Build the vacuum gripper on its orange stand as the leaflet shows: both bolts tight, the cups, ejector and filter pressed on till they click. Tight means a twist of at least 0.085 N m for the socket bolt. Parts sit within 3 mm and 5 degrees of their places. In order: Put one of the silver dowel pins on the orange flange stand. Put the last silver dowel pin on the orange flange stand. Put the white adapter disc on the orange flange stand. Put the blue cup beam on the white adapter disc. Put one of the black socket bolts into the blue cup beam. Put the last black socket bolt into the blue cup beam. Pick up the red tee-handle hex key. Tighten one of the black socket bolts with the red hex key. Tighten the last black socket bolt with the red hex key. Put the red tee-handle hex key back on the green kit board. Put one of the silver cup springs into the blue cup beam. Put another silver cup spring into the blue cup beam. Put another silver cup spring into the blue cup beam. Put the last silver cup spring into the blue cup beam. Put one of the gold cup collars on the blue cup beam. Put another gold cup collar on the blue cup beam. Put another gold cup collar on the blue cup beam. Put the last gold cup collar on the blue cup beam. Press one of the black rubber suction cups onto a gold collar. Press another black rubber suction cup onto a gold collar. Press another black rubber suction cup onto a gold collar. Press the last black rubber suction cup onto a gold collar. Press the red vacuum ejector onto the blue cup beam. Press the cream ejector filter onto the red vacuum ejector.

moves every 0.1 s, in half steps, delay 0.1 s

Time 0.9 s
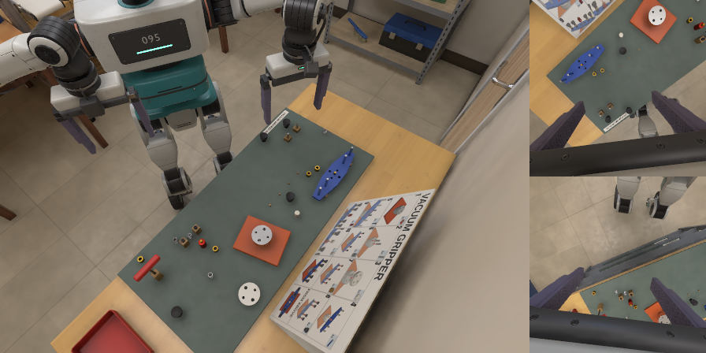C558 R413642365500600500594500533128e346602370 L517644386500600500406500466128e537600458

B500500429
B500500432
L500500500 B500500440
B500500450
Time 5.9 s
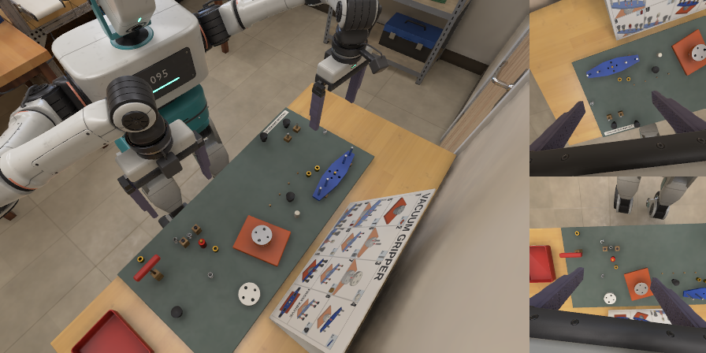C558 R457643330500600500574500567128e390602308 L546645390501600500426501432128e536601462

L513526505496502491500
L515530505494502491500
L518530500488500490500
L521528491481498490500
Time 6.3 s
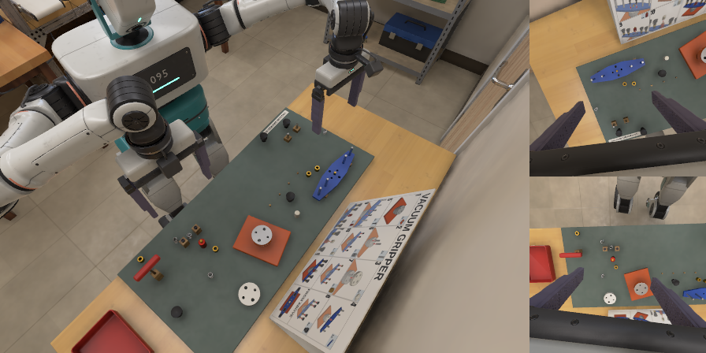C558 R457643330500600500574500567128e390602308 L549651391508600496425503433128e537604466

L518520482475498489500
L514512472470498492500e497516544
L513504466466496495500e494510546
L512494462463494498500e493510544
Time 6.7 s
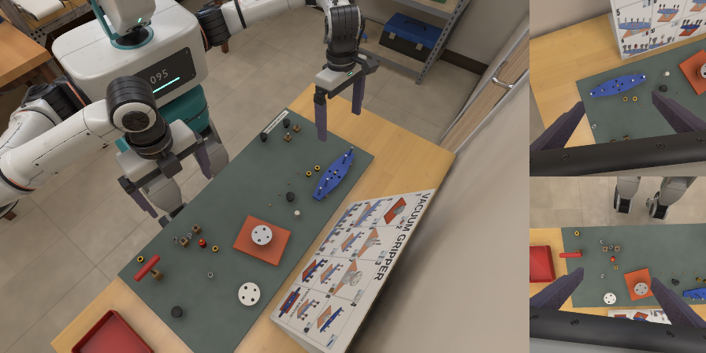C558 R457643330500600500574500567128e390602308 L553656388515597479427497432128e538608475

L509484459459494501500e492510545
L507476457455494502500e490512545
L505468458453494502500e488516548
L502462461452494505500e486518548
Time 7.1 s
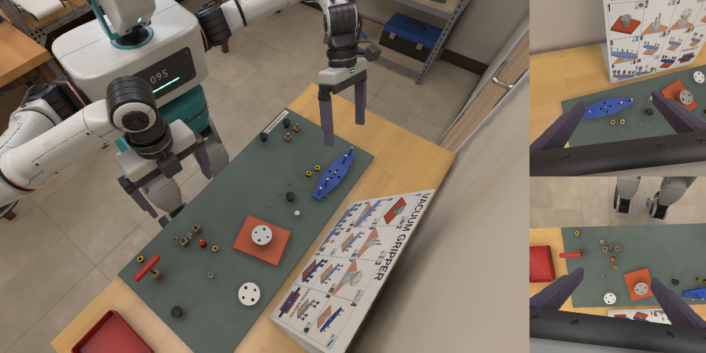C558 R457643330500600500574500567128e390602308 L555653379517586452430476433128e536611484

L498452462448494505500e485522551
L494442464446496506500e483524551
L492432471444498506500e482528547
L491420477442498507500e480530547
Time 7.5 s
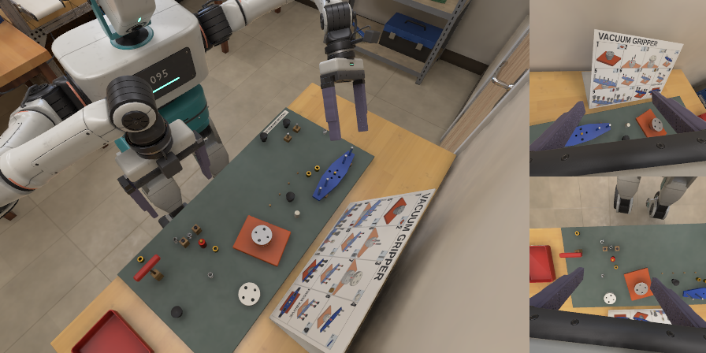C558 R457642330500600500574500567128e390602308 L554642370517563424434450444128e532615495

L490410484441500501500e479528544
L494400491442504486500
L501388494444506461500
L505382493453508428500
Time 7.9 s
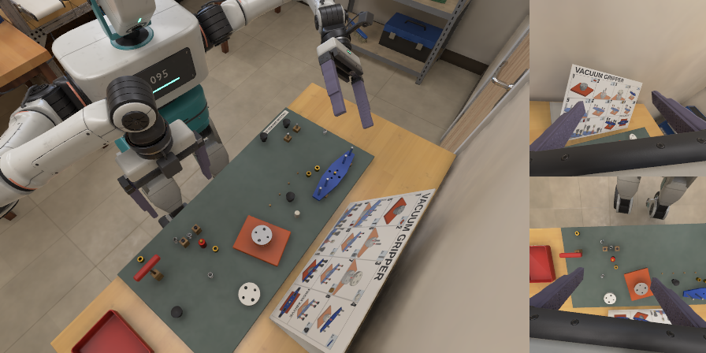C558 R457643330500600500574500567128e390602308 L553623367517524404433432471128e528621504

L494388491464508401500
L477404489473506389500
L457422489479506386500
L439436491479508388500
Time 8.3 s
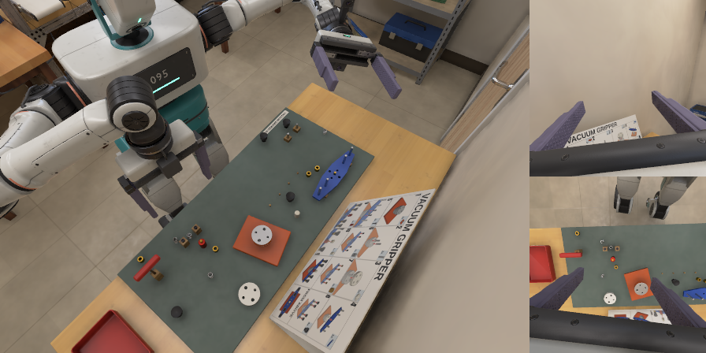C558 R457643330500600500574500567128e390602308 L551600365512485402402485490128e528622504

L423458493482510389500
L411482495482512389500e511498483
L403504499480516392500e512498479
L400528502483520395500e512500479
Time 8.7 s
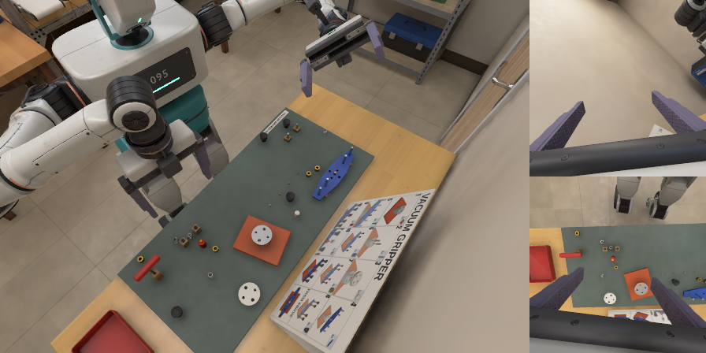C558 R457642330500600500574500567128e390602308 L534590363485472405423564493128e530620500

L401548508483522397500e510496479
L408570512484526401500e510496479
L415582521485530405500
L421594530486536409500
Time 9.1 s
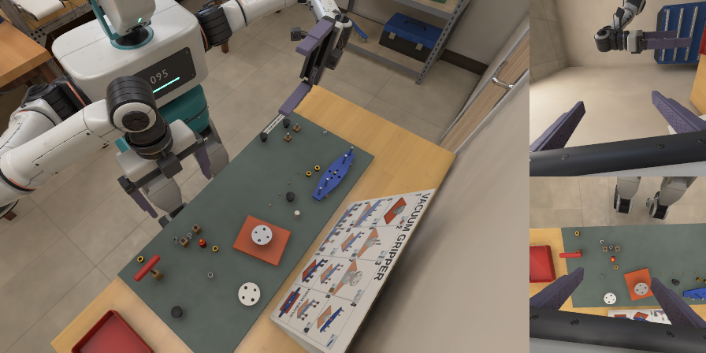C558 R457643330500600500574500567128e390602308 L513600364451485414490599489128e533619496

L422596544488542410500
L427598559491548414500
L438596573494552419500e505494487
L459594581497554423500e505494487
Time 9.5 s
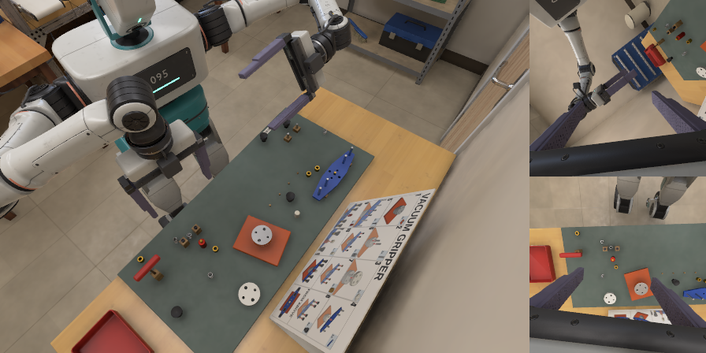C558 R457643330500600500574500567128e390602308 L496621374428520433549583473128e534617493

L480590584502552424500e503490487
L502582584504548427500
L524574579508544433500
L541562573510540436500
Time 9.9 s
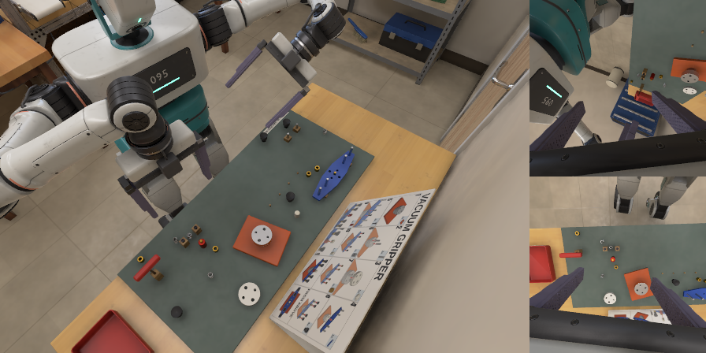C558 R457643330500600500574500567128e390602308 L491640392431561461572547448128e534616492

L553550564514534442500
L560536556513530446500
L563524552513526450500
L561514546513520456500e502494491
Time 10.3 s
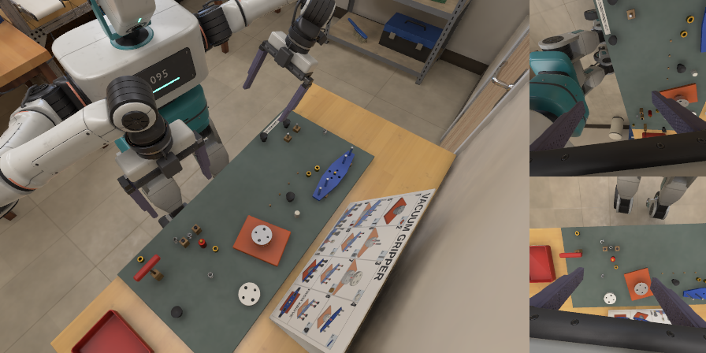C558 R457643330500600500574500567128e390602308 L502652406458589482570519431128e534613490

L556508539512516462500
L551502534511512467500
L545496527510510471500
L538494522509508477500
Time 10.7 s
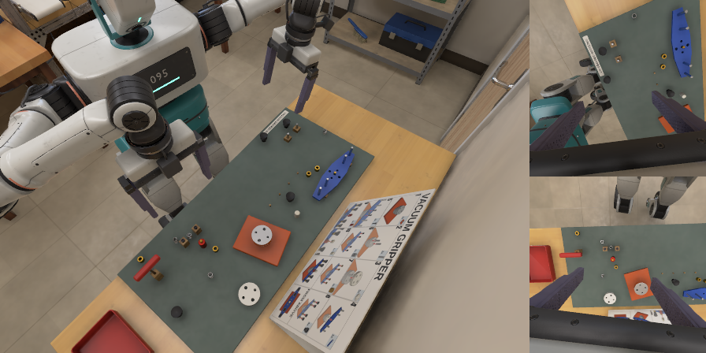C558 R457643330500600500574500567128e390602308 L515654415485599494564505424128e534612490

L529496518506504482500
L519496512505502487500
L512496508
L505498503502502498500
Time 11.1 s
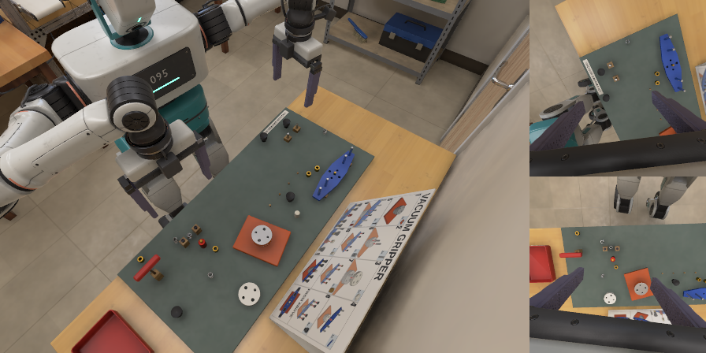C558 R457643330500600500574500567128e390602308 L521653419499600499562500421128e534611489

hold
hold
L500514500500500500460
L500532500500500500460
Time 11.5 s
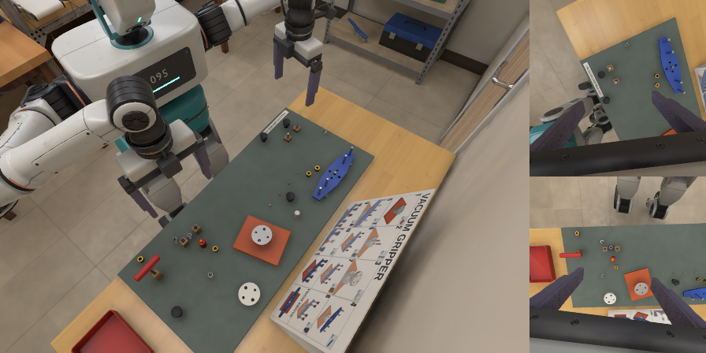C558 R457643330500600500574500567128e390602308 L522652420500600500561500421128e534611489

L498558500500500500460
L498580500500500500460
L498592502500500500460
L498596502500500500460
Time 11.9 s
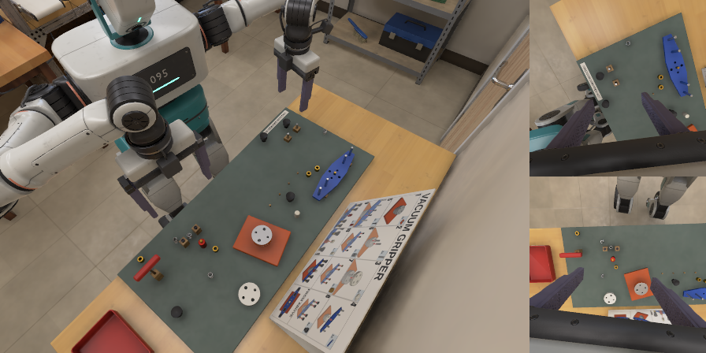C558 R457643330500600500574500567128e390602308 L522664420500600500561500421082e534615491

L498598502500500500463
L498598502
L498594502
L498586502
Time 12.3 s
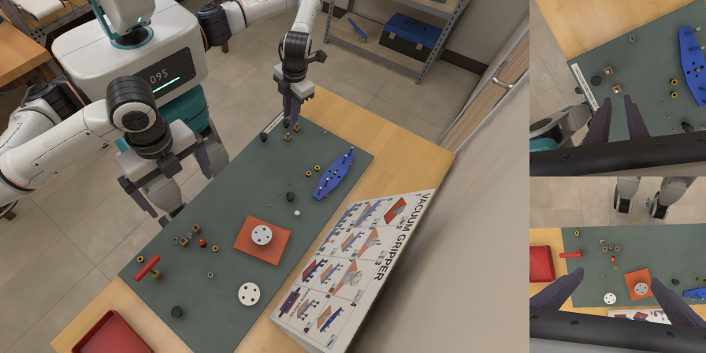C558 R457643330500600500574500567128e390602308 L521686420500600501561501421024e534622494

L498564502
L498538500
L500516500
L500504500
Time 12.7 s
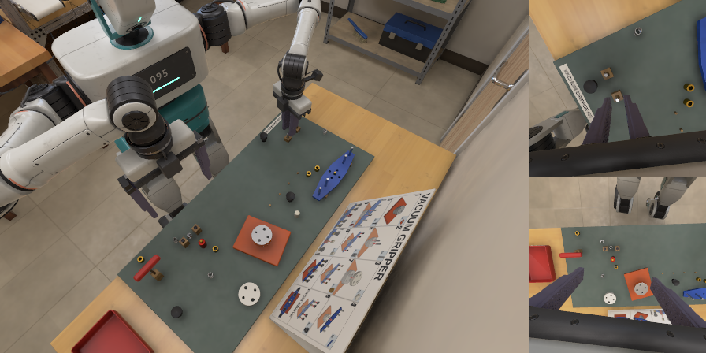C558 R457643330500600500574500567128e390602308 L521700421500600501561501421024e534626494

hold
L500500500
hold
L500504500
L498506500
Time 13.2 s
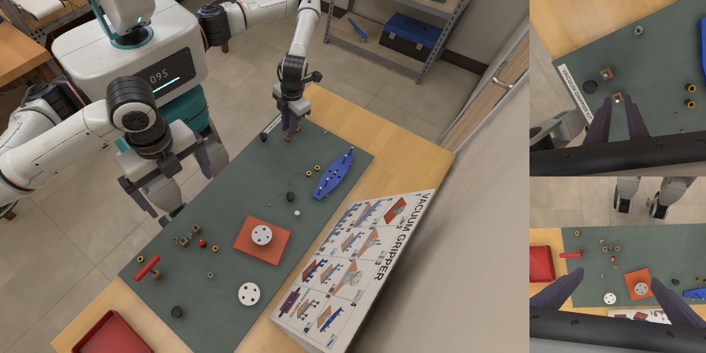C558 R457643330500600500574500567128e390602308 L521701421500600500561500421024e534626494

L498508500
L498510500
L500510500
L500510500
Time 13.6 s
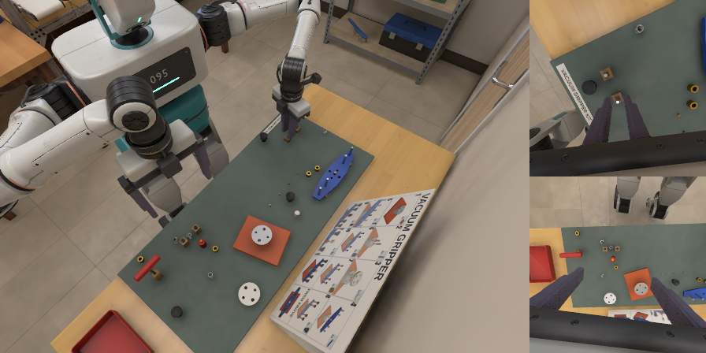C558 R457643330500600500574500567128e390602308 L521703421500600500561500421024e534627494

L500510500
L500510500
L500508500e500496498
L500508500e500492500
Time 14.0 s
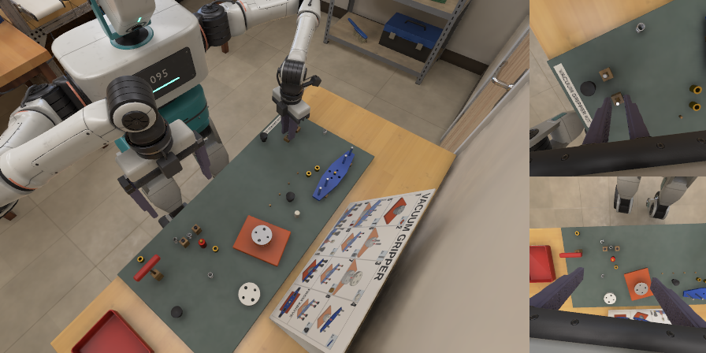C558 R457643330500600500574500567128e390602308 L521705421500600500561500421024e534627494

Le500496502
hold
hold
hold
L500500500500500500476
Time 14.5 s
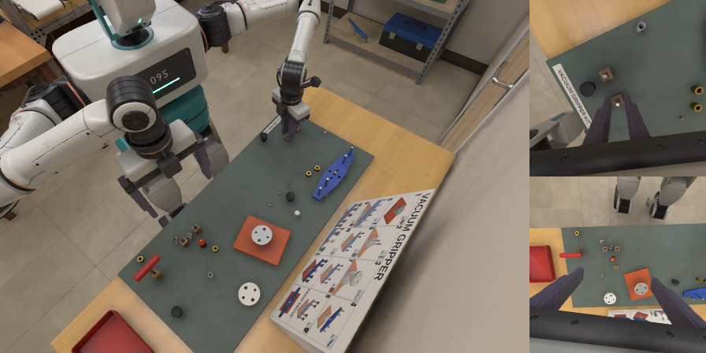C558 R457642330500600500574500567128e390602308 L521706421500600500561500421024e534626494

hold
hold
hold
hold
hold
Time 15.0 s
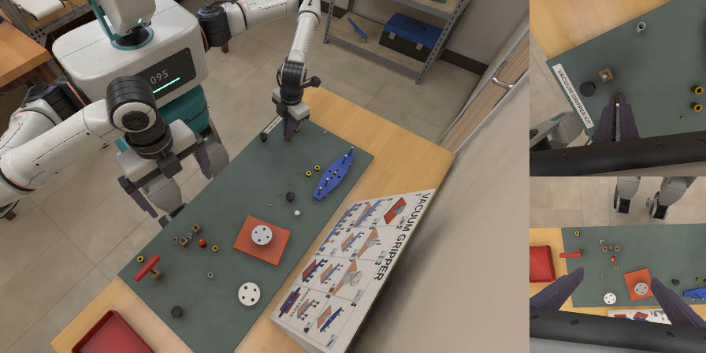C558 R457643330500600500574500567128e390602308 L521706421500600500561500421007e534626494

L500498500
L500482500
L499464496
L495444477
L492434453
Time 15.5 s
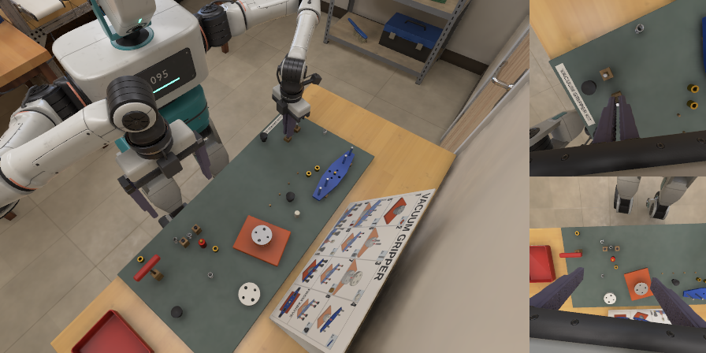C558 R457643330500600500574500567128e390602308 L521702421500600500561500421007e534626494

L485452423
L478478400
L476492391
L476494391
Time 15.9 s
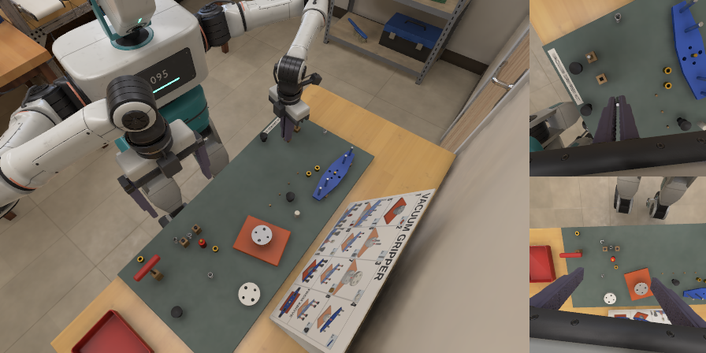C558 R457643330500600500574500567128e390602308 L518692405500600501561501421007e539620476

L478492390e500482387
L478494392e490482392
L478494390
L478494390
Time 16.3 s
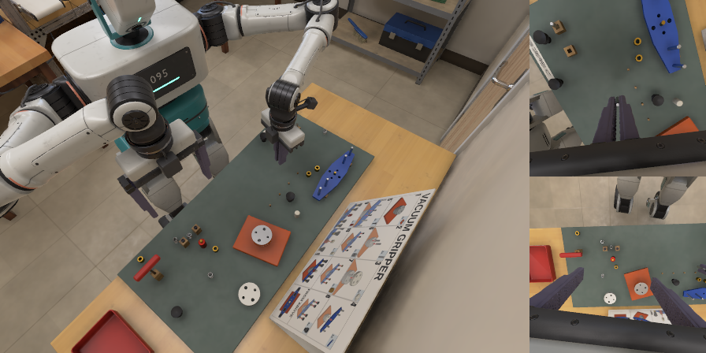C558 R457642330500600500574500567128e390602308 L512690381500600501561501421007e540616450

L478492390
L478492390
L480494392
L482494391
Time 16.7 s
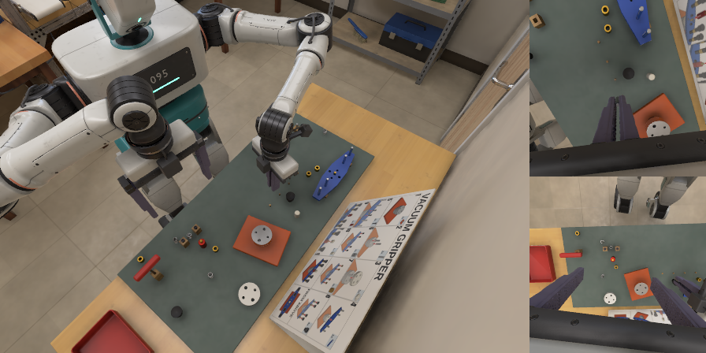C558 R457643330500600500574500567128e390602308 L507689357499600501561501421007e532616427

L481496394
L482502402
L490518435
L498528472
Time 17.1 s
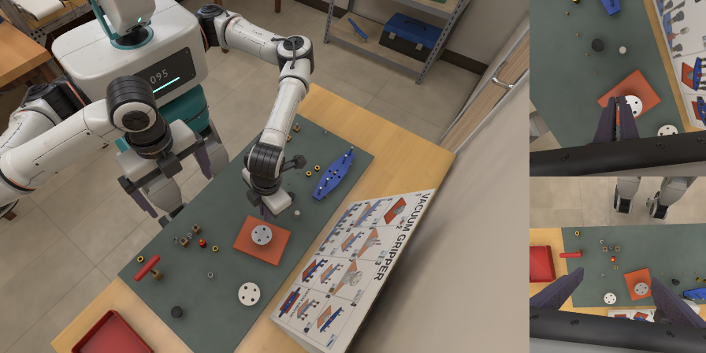C558 R457643330500600500574500567128e390602308 L502688335499600501561502421007e519618407

L505522493
L504508499
hold
hold
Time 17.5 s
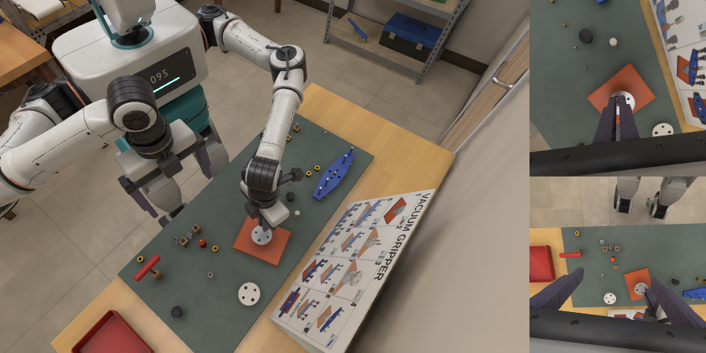C558 R457643330500600500574500567128e390602308 L502692331500600500561500421007e516620405

hold
L500502500
L498506502
L498510502
L498510500
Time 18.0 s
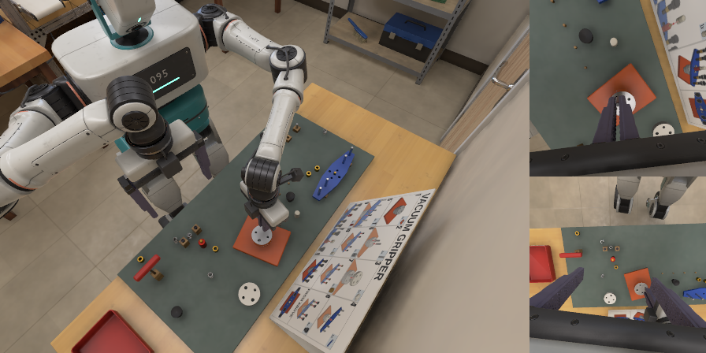C558 R457643330500600500574500567128e390602308 L502693331500600500561500421007e516621405

L500508500
L500510500
L502512500
L502510500
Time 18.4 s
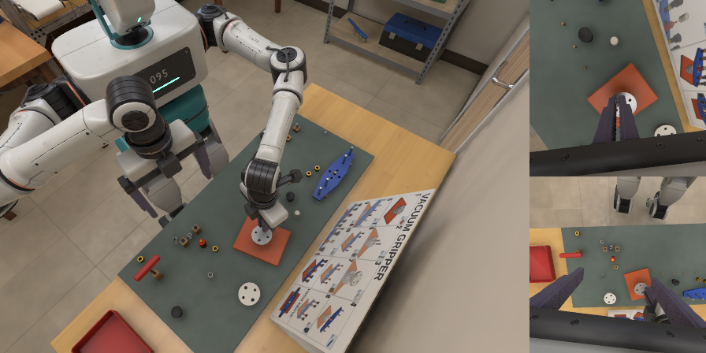C558 R457643330500600500574500567128e390602308 L501695331500600500561500421007e517622405

L502508500
L502510500
L502510500
L502508500
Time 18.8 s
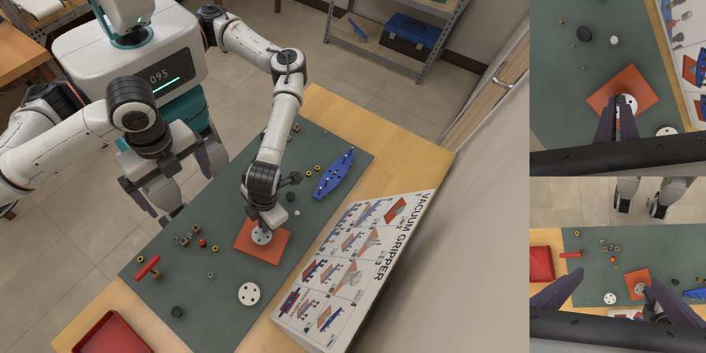C558 R457643330500600500574500567128e390602308 L501697331500600500561501421007e517623405

hold
L502504500
hold
hold
L500500500500500500500
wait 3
L500500500500500500514
L500500500500500500513
hold
hold
